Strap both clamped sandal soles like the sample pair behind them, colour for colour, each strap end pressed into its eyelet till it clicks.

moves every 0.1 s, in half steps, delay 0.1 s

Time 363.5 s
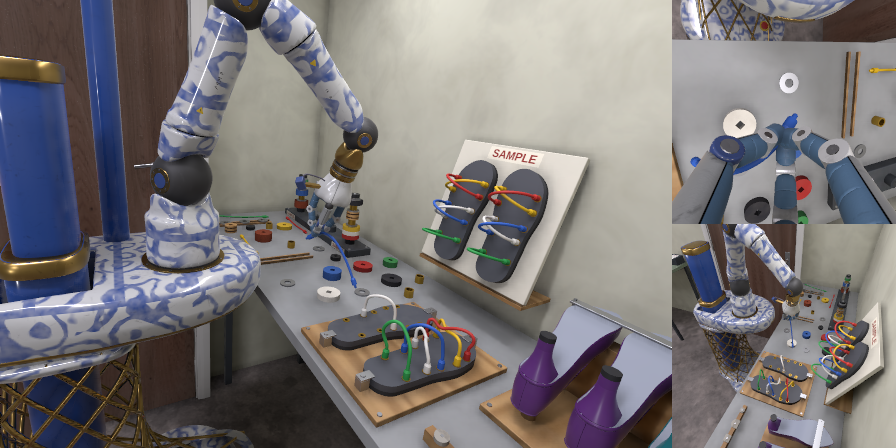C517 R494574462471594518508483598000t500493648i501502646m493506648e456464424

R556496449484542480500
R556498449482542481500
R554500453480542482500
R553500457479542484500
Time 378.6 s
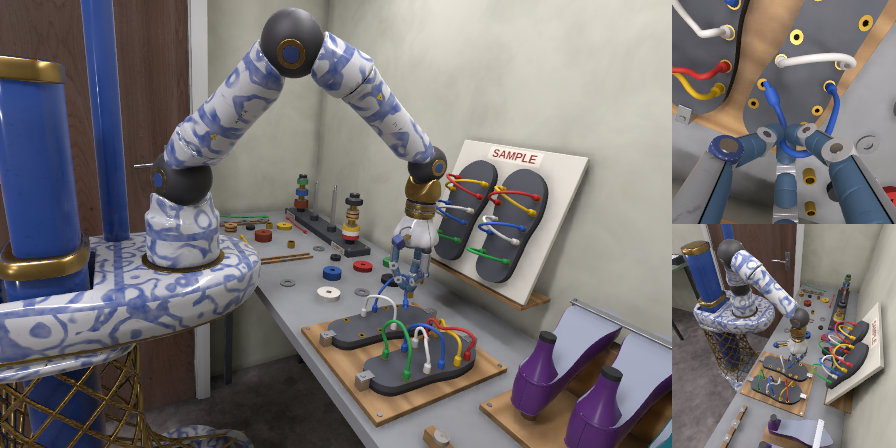C517 R544587430500600500455500589000t500492648i506505649m495505648e479481406

R457476466
R453488461501506502500
R452500457501510502500
R454512453501514502500
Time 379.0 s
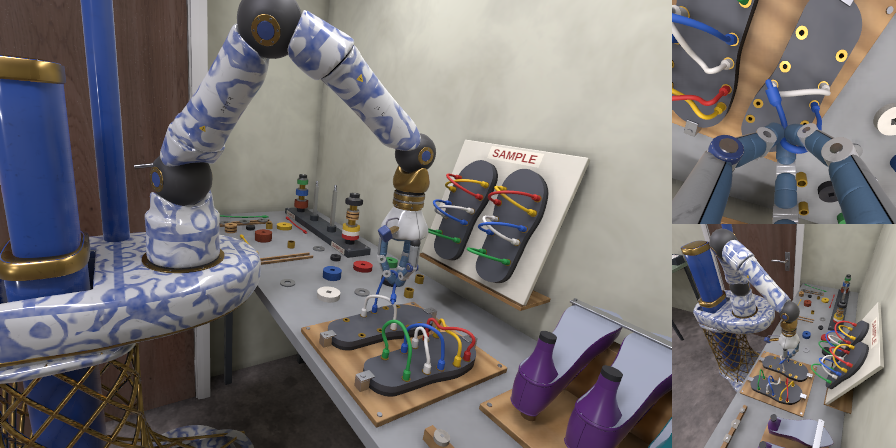C517 R535583423500600500456500590000t500492648i506505649m495505648e470475404

R459520453501516502500
R467528460500516503500
R475534466498514501500
R484534474500510500500
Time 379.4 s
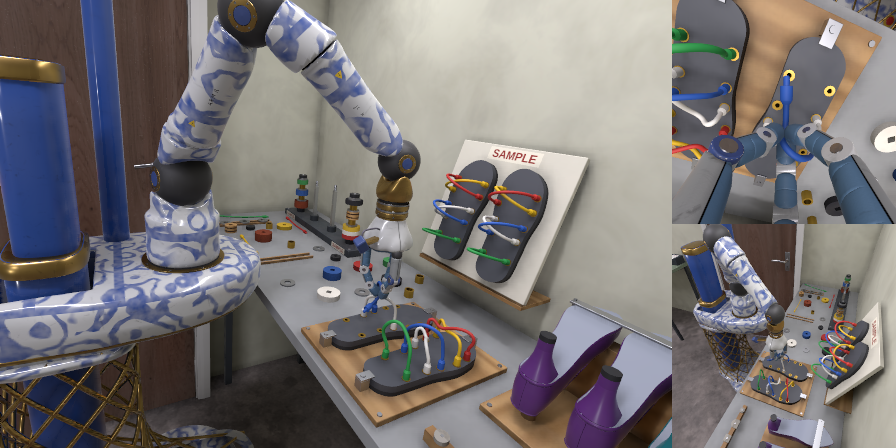C517 R527587414500600501466499594000t500492648i506505649m495505648e465473402

R489530480500506500500
R496518488
hold
hold
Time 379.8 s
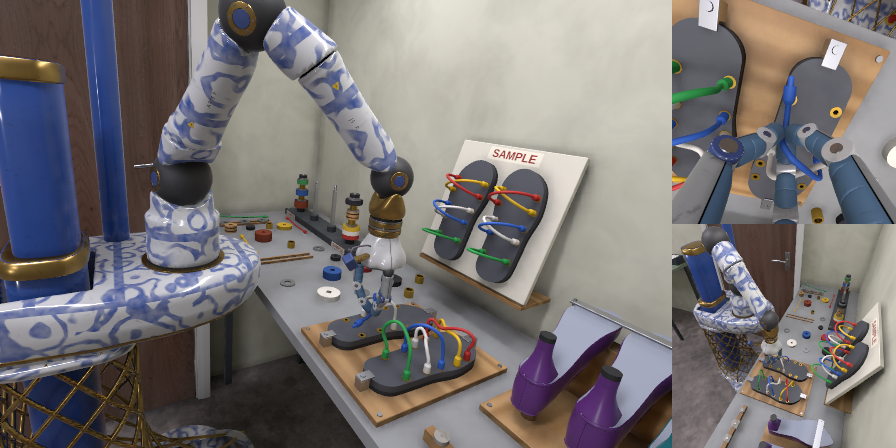C517 R524593410500600501471499596000t500492648i506505649m495505648e466474400

hold
hold
R500502500t500536472i461476457m538476458
R500504500t500519485i477485478m521485479
R500506500t500497496i501499495m497499496
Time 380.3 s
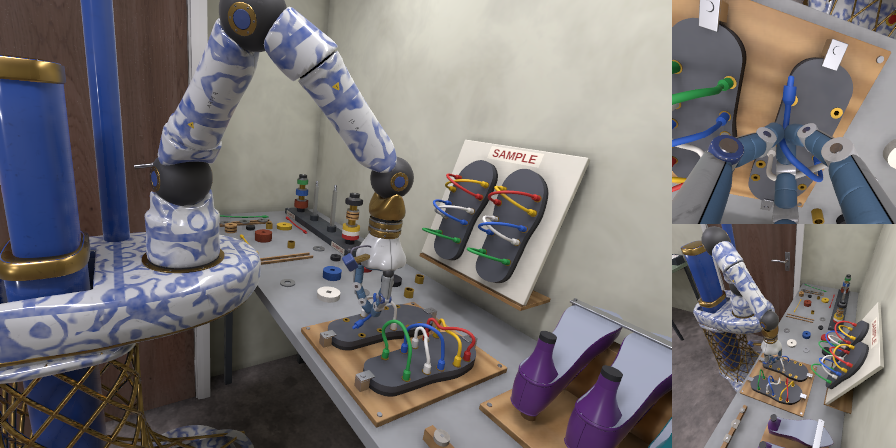C517 R524593410500600500471500596000t500492648i506505649m495505648e466474400

Rt500489498i511505498m488505499
R500498500t500488500i513506500m486506501
R500494500t500490501m487505502
R500484500t500497501i505503501m495502501
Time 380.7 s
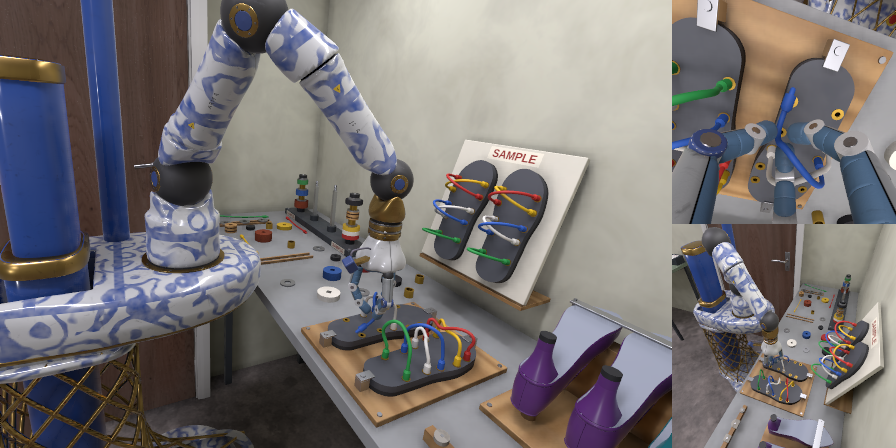C517 R524593410500600500471500596017t500482646i513508646m486508646e466475400

R500472500t500501500i500501500m499500500
R500466500i499500500m502499500
R500468500
R500480500
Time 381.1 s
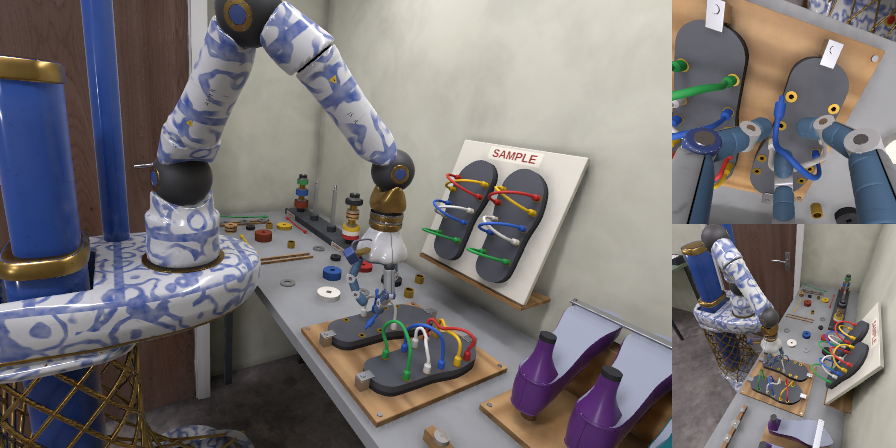C517 R524589410500600500471500596026t500480647i518510646m481510647e464473401

R500492500
R500498500
hold
hold
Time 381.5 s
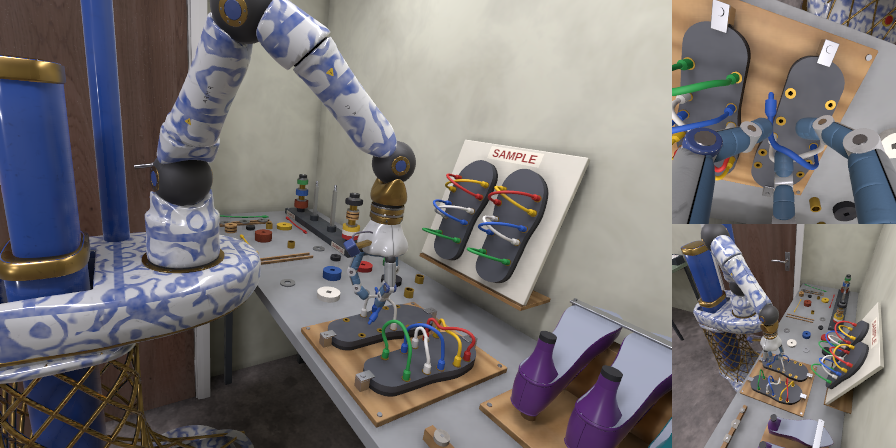C517 R524586410500600500471500596025t500480647i518510646m482510647e462472402

hold
hold
R501510494495504504500m501500499
R501520492489508506500
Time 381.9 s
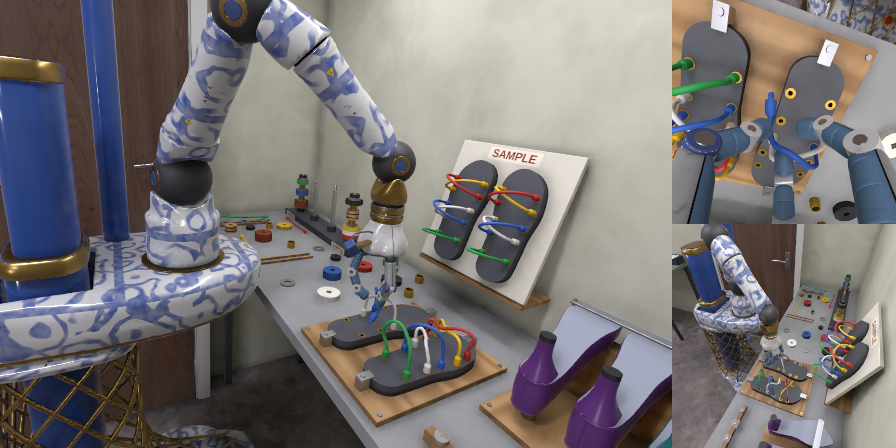C517 R524586410500600500471500596025t500480647i518510646m482510647e462472402

R502526490484510508500
R501526492481512508500
R501524492482510507500
R501520492488508504500m500499500
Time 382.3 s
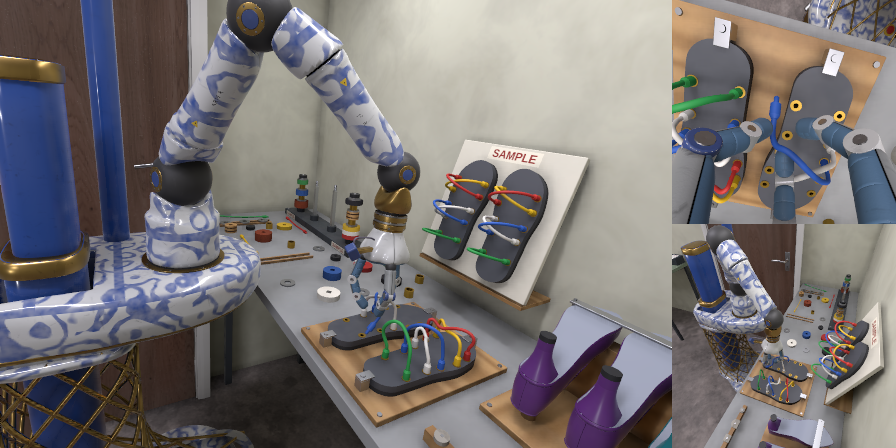C517 R524591408494599491477508597024t500480647i518510646m483511646e468474404

R501512494494504502500
Rm500499501
hold
hold
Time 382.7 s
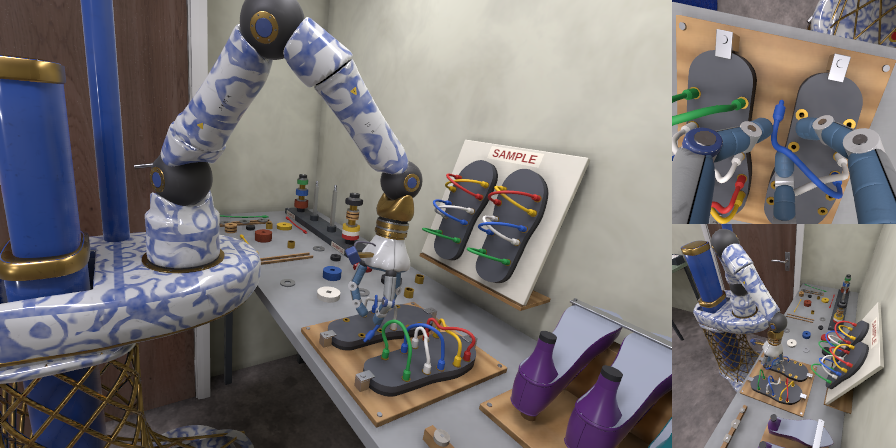C517 R524594407491599485480513597025t500480647i518510646m483511647e472476406

hold
hold
Rm500498499
R502502499498500501500
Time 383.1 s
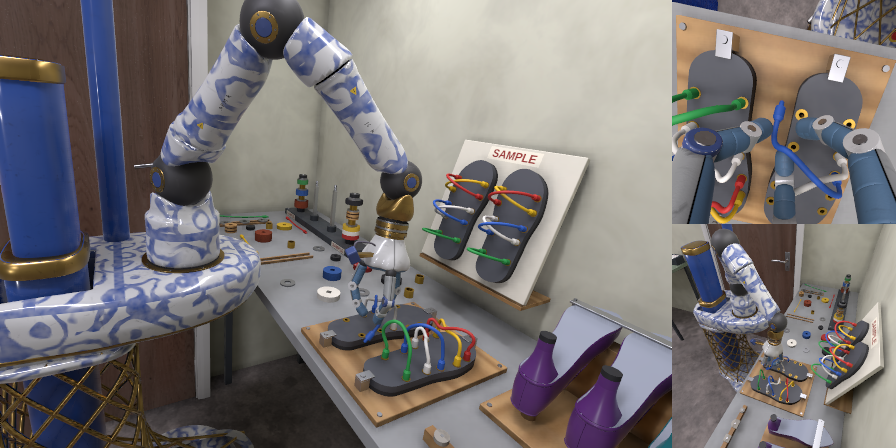C517 R524594407491599485480513597025t500480647i518510646m483511647e472476406

R505512493499504506500
R508522491502506512500
R507526489501508514500
R504524492500508516500
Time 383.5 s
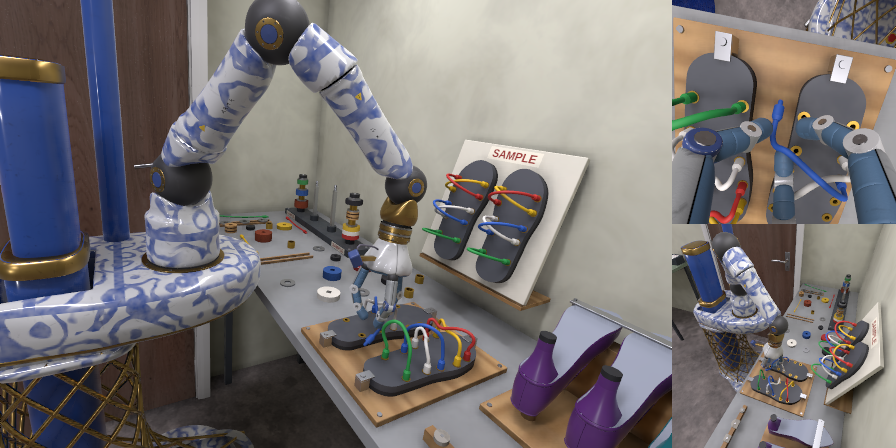C517 R525596406487598486482512598024t500480647i518510646m483510647e475479404

R501522494499508514500
R499520496499506511500m500499500
R497512497e512518490
hold
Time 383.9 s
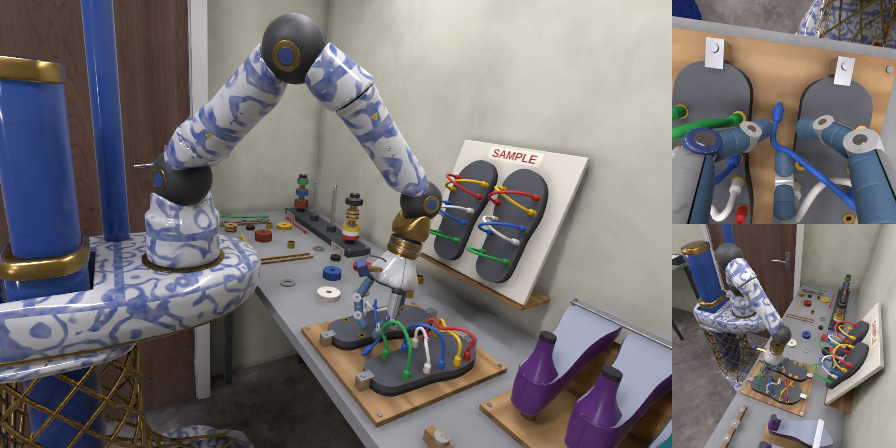C517 R525600404476596487486510598024t500480647i518510646m483510646e481485403

R499500498500500500500
hold
R502502499498500501500t500504500i497498500m503497500
R503506497494498505500t500505500i496498500m504497500
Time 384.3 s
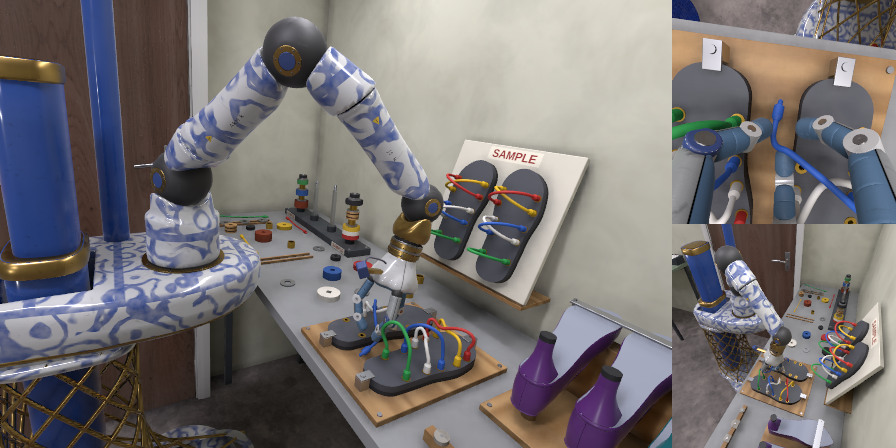C517 R525601404476596487486510599024t500480647i518510646m483510646e481486402

R506512498489494512500i496497500
R507516496484492515500t500505498i494496497m506495497
R505518496483492517500t500501500i499500500m500498500
R503516497484492515500i500500501
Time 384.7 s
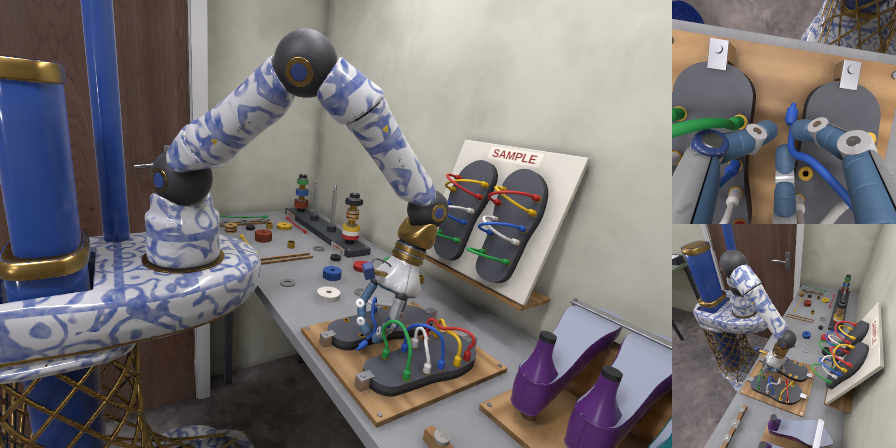C517 R526603404470593479482516597014t500485646i513507646m487508646e486489404

R500516497486494511500
R496516495491496508500
R496514495
hold
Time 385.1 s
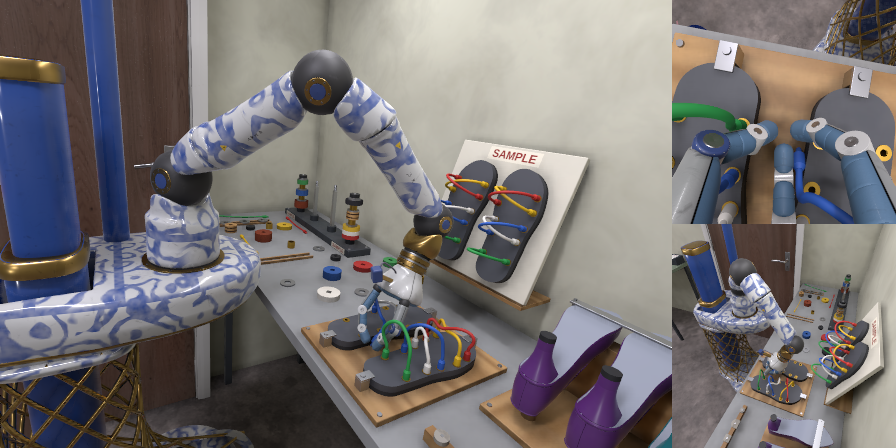C517 R526606402463588469476523594014t500485647i513508647m487507646e492495408

hold
R498500501
hold
R501496502t500497500i502501499m498501500
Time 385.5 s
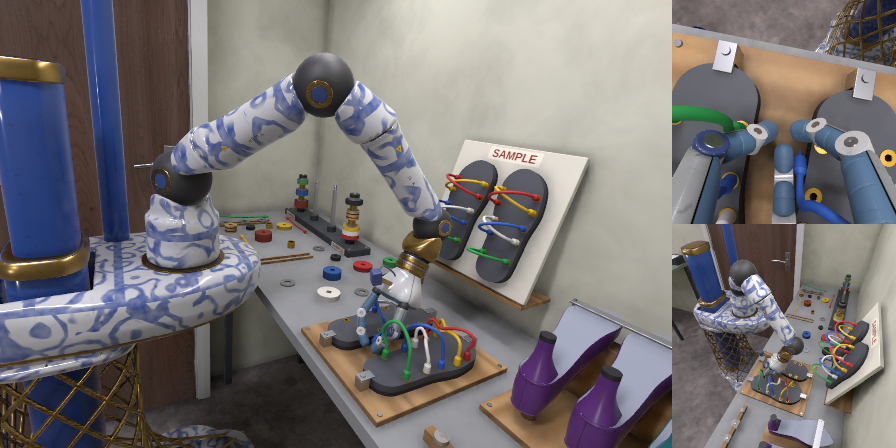C517 R525607402462587469476523594014t500485647i513508647m487507646e493495408

R505482503
R509472508500506497500t500498500i502501500
R509472508504518489500
R506480508508530481500
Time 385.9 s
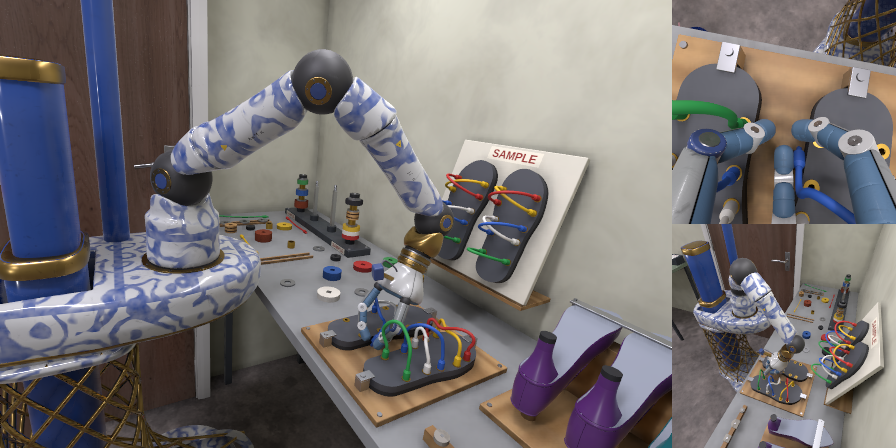C517 R526604403463588470477523595018t500483647i515508646m485508646e492494408

R505484506511538476500
R504488507512542477500
R504490507514542479500
R505494506513540481500
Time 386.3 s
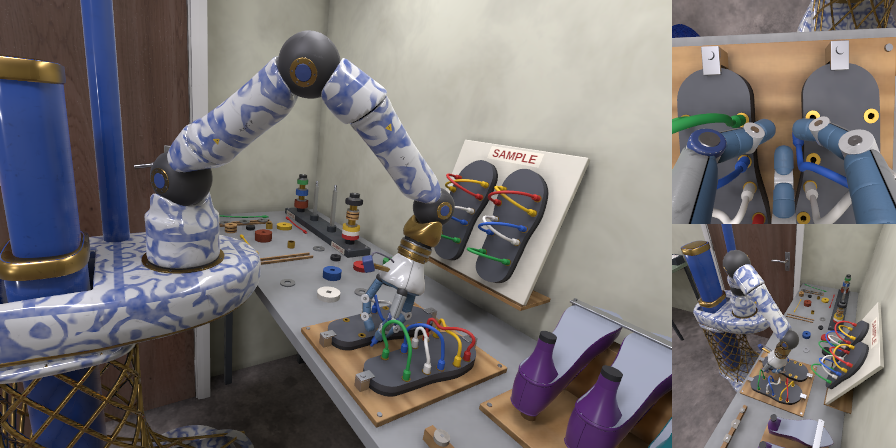C517 R528601405471594484505519598019t500483647i515509647m485508646e486488405

R502496506513536484500
R502500506513532487500
R502502506511528491500
R502502506509520492500
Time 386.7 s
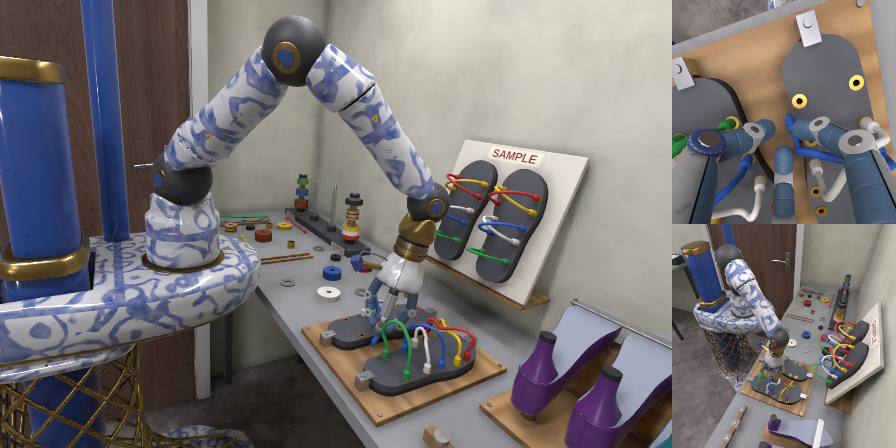C517 R529600407480598499532508594019t500483647i515509647m485508646e481485402

R501502504505510496500
hold
hold
hold
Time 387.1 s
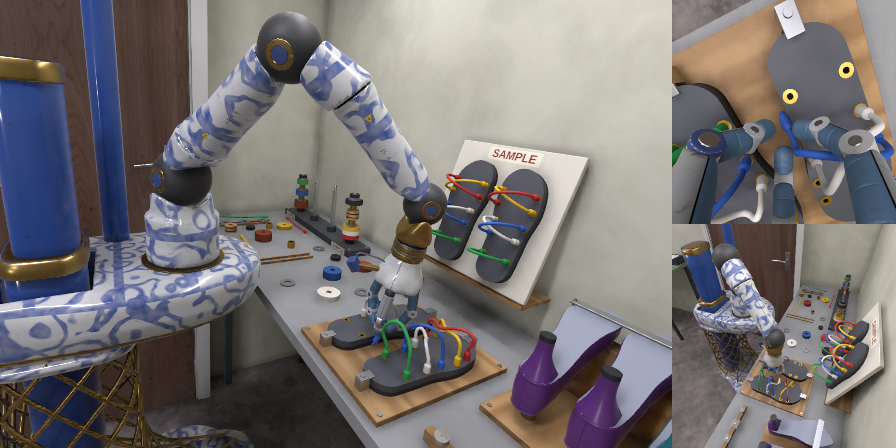C517 R529601408483598504541503591019t500483647i515509647m485508646e480484401

hold
hold
R504508505
R505518509502500499500
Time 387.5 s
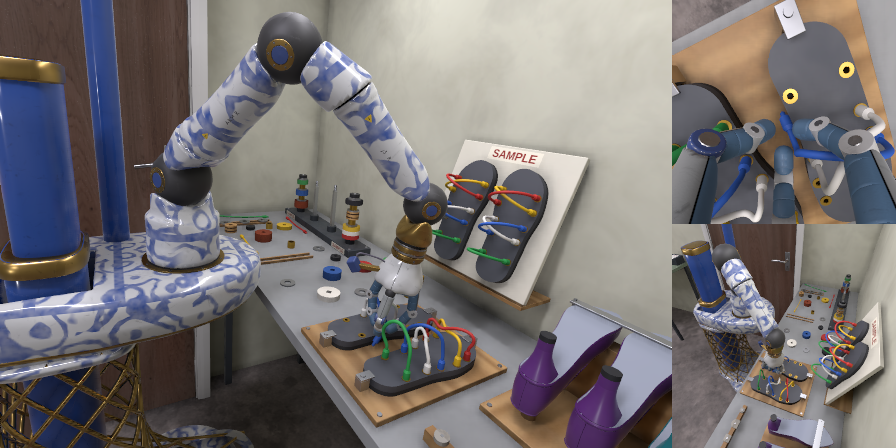C517 R529601408483598504541503591019t500483647i515509647m485508646e480484401

R504522512
R503520510
R502512506
hold
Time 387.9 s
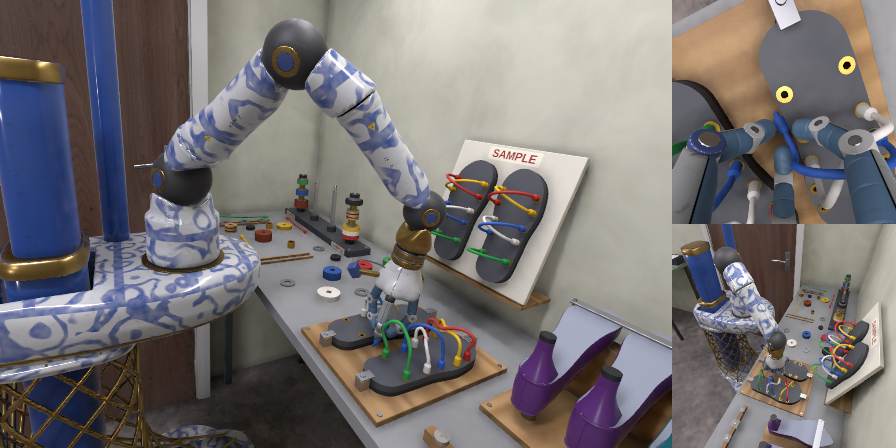C517 R530605410484599505541502591019t500483647i515508647m485508646e482487401

hold
R504498505493510501500i500501500
R508496509488518502500
R510496512484524503500
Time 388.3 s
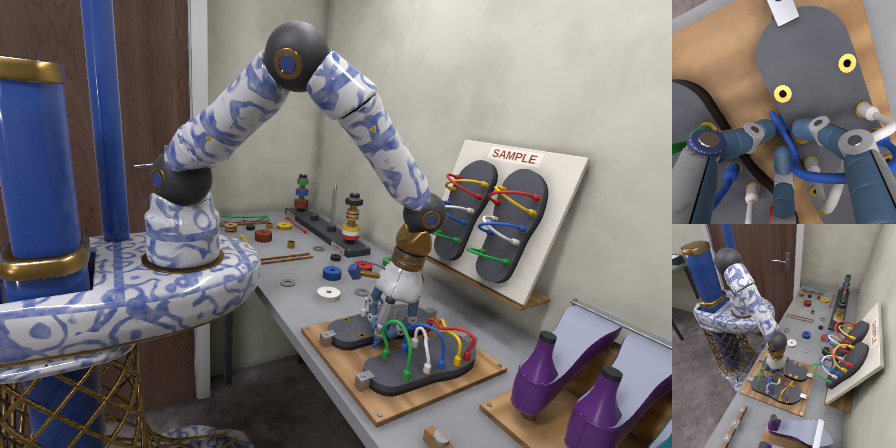C517 R530605410483599504543504590019t500483647i515508647m485508646e483487401

R510496512484526503500i498503500
R510496512486522501500
R509498511488516502500
hold
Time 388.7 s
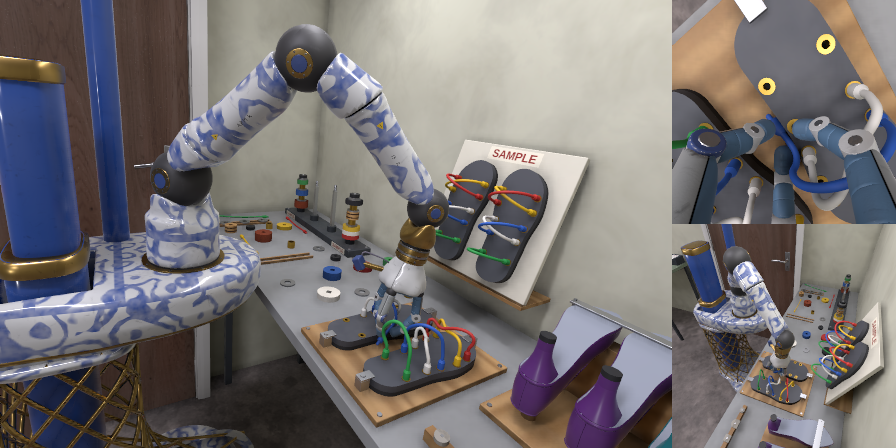C517 R532604412482598497557513581019t500483647i515509647m485508646e485486408

hold
hold
R501500502
hold
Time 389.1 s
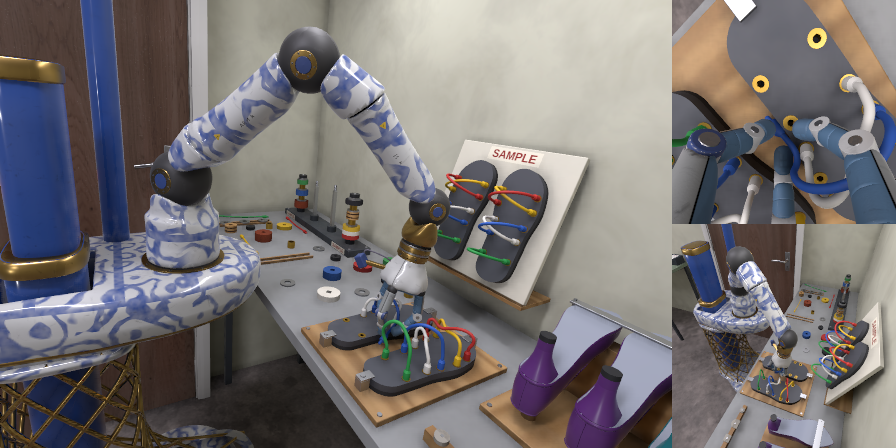C517 R533604413481598495560516579019t500483647i515509647m485508646e486487410

hold
hold
R500498500
R495494494503490497500m500501500
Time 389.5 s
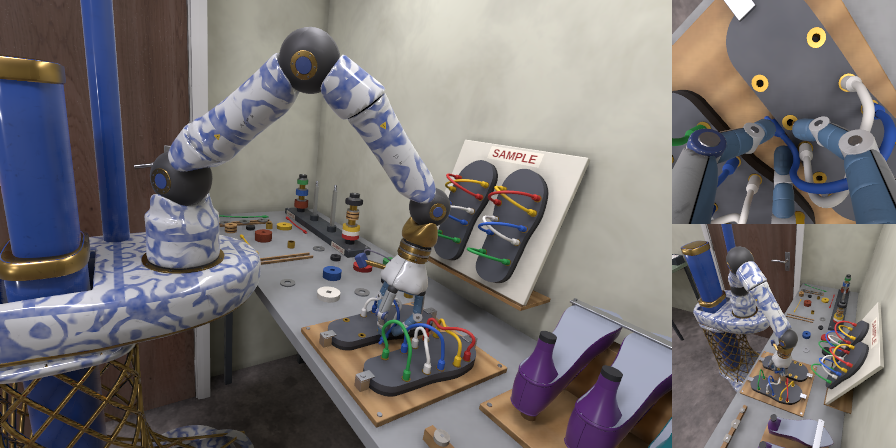C517 R533604413481598495560516579019t500483647i515509647m485508646e486487410

R491490489505480493500i499502499
R489486486508470491500e471482474
R491484486508464491500
R493482488507460489500i501500500
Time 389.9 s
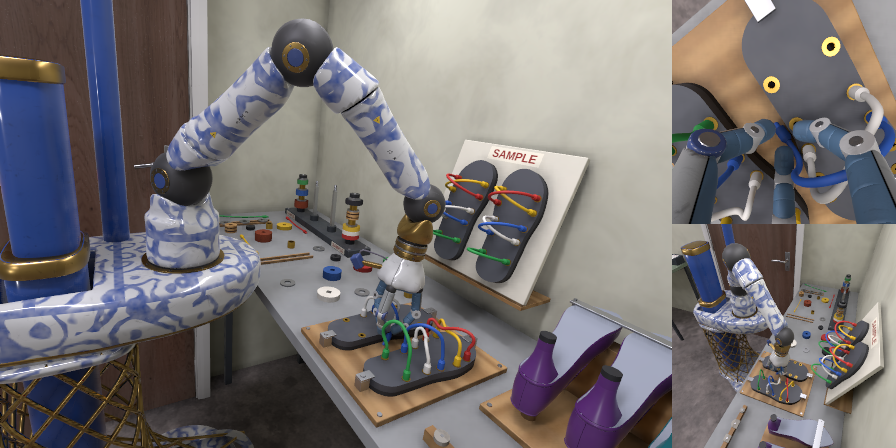C517 R532603412486599496550511586019t500483647i514510646m485509646e483484407

R494482492507460486500i501499501
R495482494507464489500
R498482494505468491500
R500486497504472492500i500499500
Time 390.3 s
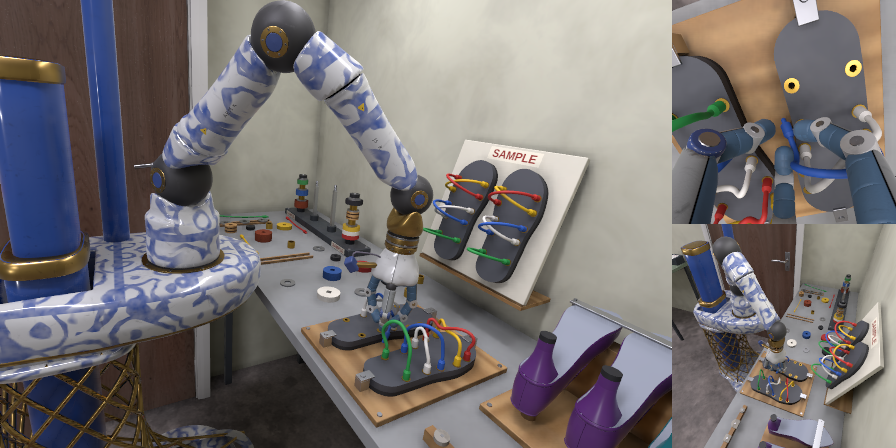C517 R530599410495600498525503597019t500483647i515510647m485509646e476480403

R500488500502478493500
R503492500502488496500
hold
R500500500
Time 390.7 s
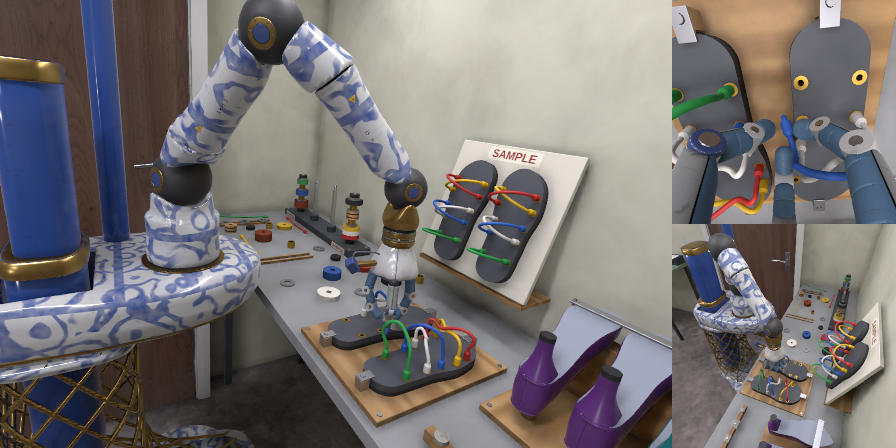C517 R531596409500600500509500600019t500483647i515509647m485509646e472478402

R500500500500500500500
hold
hold
hold
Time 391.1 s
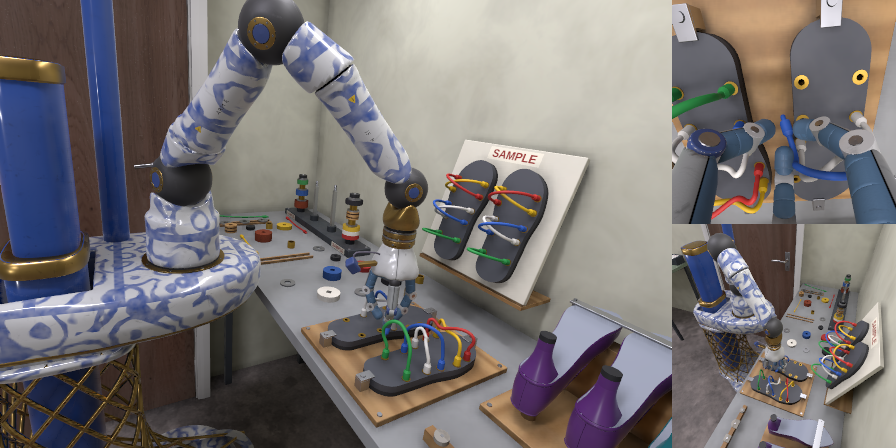C517 R531596409500600500509500600019t500483647i515509647m485509646e472478401

R502498493t500498500i502501500m498501500
R505498488
R509500485t500498500
R508500488
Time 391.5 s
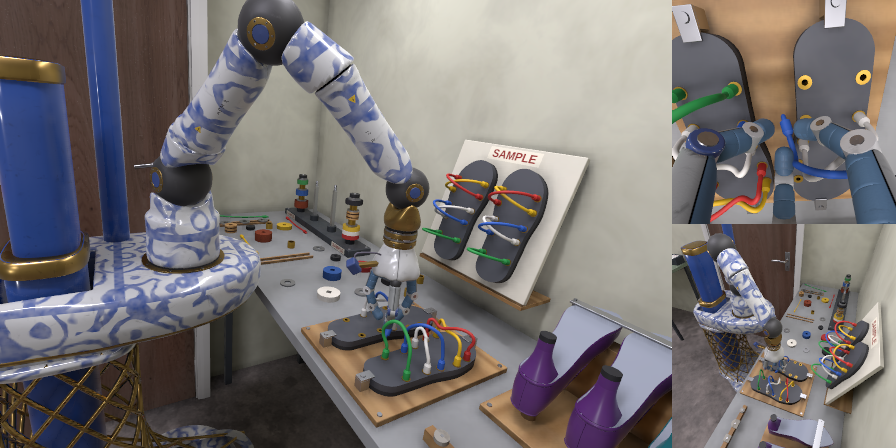C517 R531596408500600500509500600022t500481647i516510647m484510646e472478401

R505500491
hold
hold
hold
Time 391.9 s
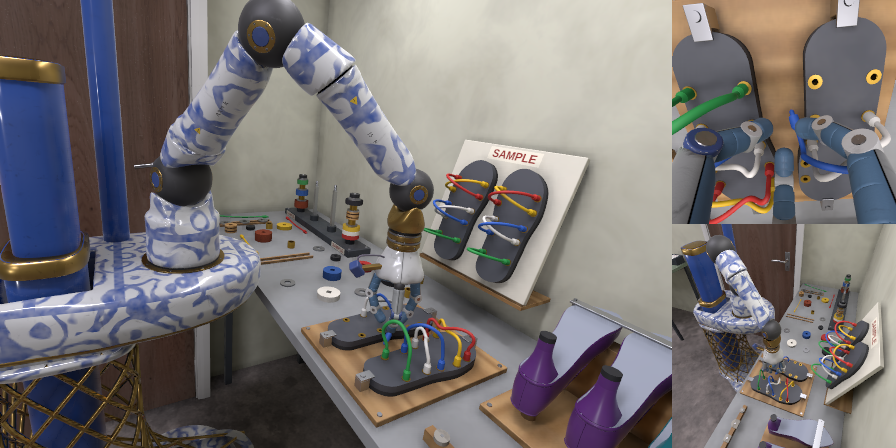C517 R533596406500600500509500600024t500480647i517510647m483510647e473479400

hold
hold
R504502505500500503500i499500500
R509508508t500504499i495497498m504497498
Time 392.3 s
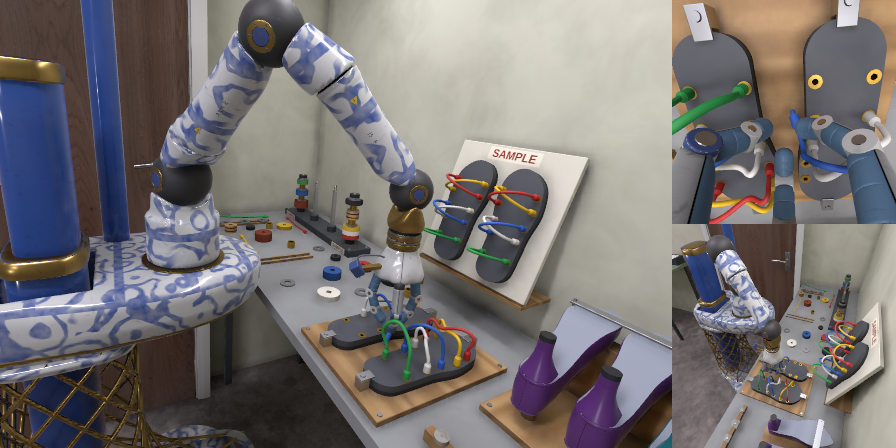C517 R533596406500600500509500600024t500480647i517510647m483510647e473479400

R512514511501502507500t500501500i499499500m501499500
R509518511500504510500t500503498i496497498m504498498
R507520512500504513500t500499501i501501501m499501501
R503522513499502514500t500499501
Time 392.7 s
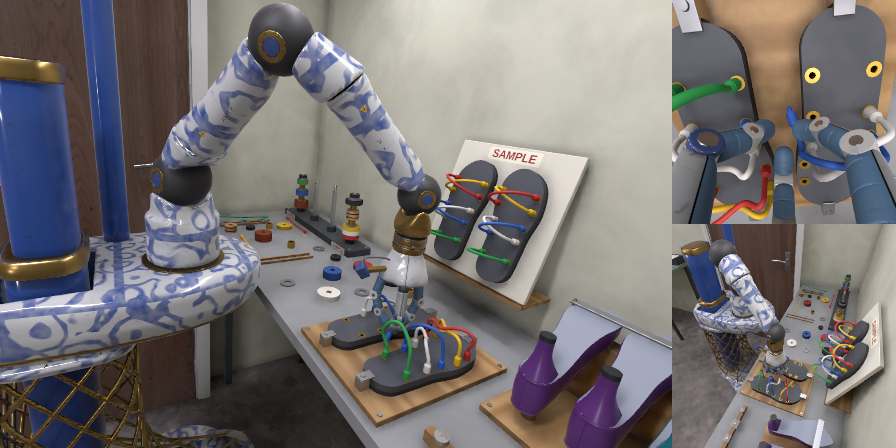C517 R534599408495600500510500599019t500482646i515508646m485509646e477482400

R500522513500502513500
R498518510500502510500
R499514508499502508500i501500500
R499510508499502506500
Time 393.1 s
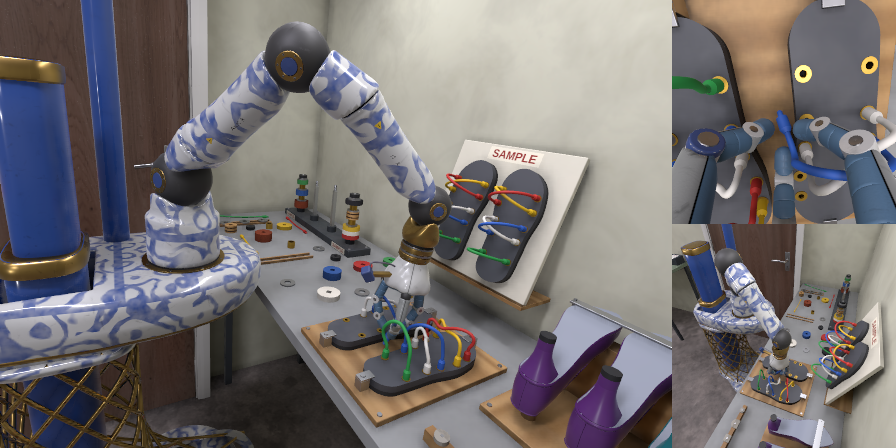C517 R534603411486599500512501599021t500481647i515509647m484509646e483488401

hold
R500502503501500502500
R500500500
hold
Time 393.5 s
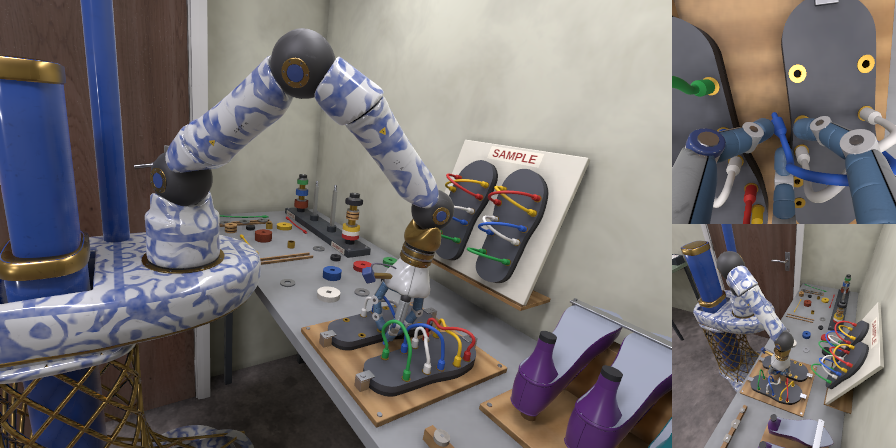C517 R534605412483599501512502599021t500481647i516509647m484509647e485489401

Rt500504500i497499500m502499500
Rt500506500i496498500m504498500
Rt500506500i496497500m504497500
Rt500506500i495497500m504497500
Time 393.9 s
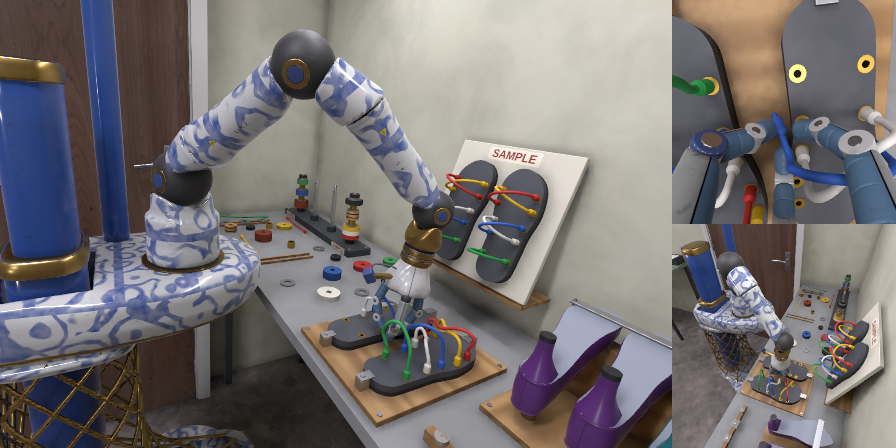C517 R534605412483599501512501599016t500485647i514508647m485509647e485489401

Rt500506500i495497500m504497500
Rt500506500i495497500m505498500
Rt500506500i495497500m505497500
Rt500506499i494497499m506497499
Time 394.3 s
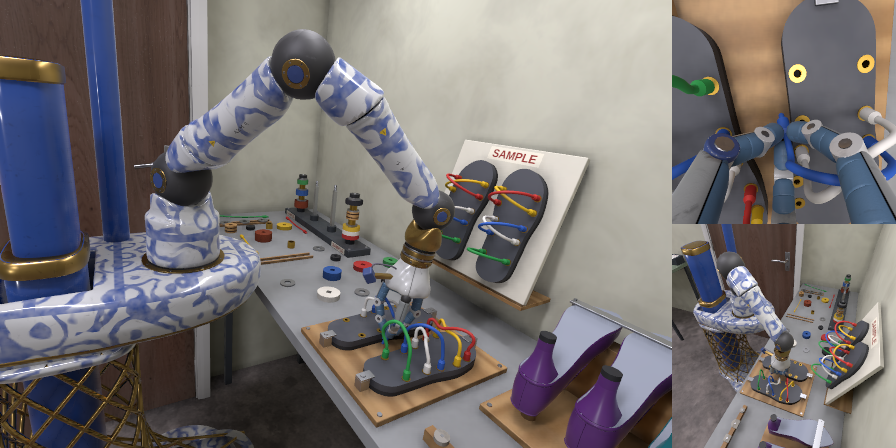C517 R534605412483599501512501599005t500492647i510505647m489506647e485489401

Rt500501499i493496499m507496499
R500500500t500504498i495497498m505498498
Rt500510495i489494493m511494493
Rt500510496
